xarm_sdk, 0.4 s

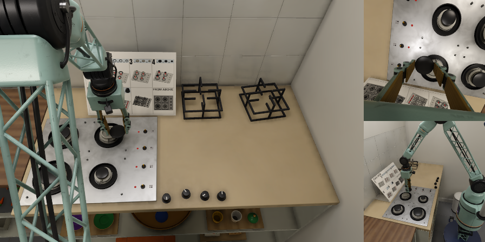R 705 27 87, -1 -2 -100, -9 100 -2, 67. Camera 30 -202 1005, 61 -4 -79, -3 -100 3
arm.set_servo_cartesian([705.2, 26.8, 86.8, -178.9, -0.8, -175.0])
arm.set_gripper_position(322)

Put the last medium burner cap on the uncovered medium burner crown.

arm.set_servo_cartesian([726.2, 75.2, 70.3, -180.0, -0.1, -175.0])
arm.set_gripper_position(299)
